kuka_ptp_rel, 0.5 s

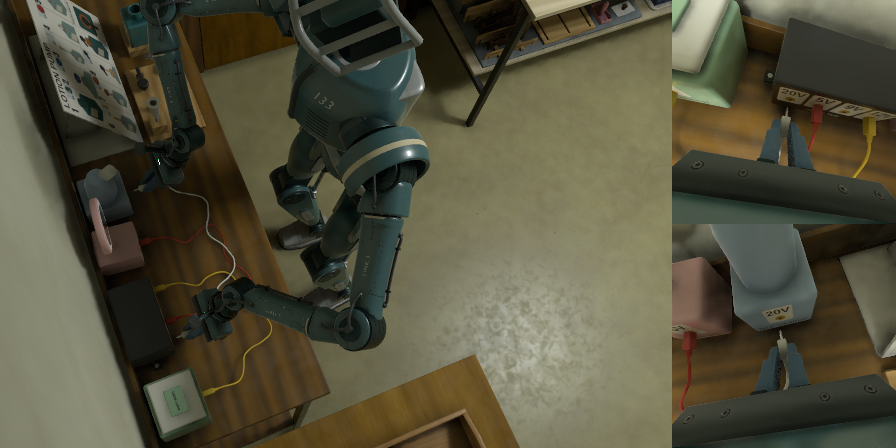R joints 77 25 -126 99 25 -58 -69, 484 -114 48, 58 0 -82, -1 -100 0, 11. L joints 50 55 -88 98 21 -45 -106, 505 279 47, 59 -1 -81, 0 -100 2, 11. Torso joints 487. Base. Camera 517 733 1811, -23 -31 -92, -92 38 10

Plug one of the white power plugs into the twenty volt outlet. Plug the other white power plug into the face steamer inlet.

R: GRIP(0.2)
L: PTP_REL {A1 1.03, A2 -1.11, A3 -0.01, A4 -1.69, A5 1.58, A6 0.23, A7 -1.28}
L: GRIP(0.1)
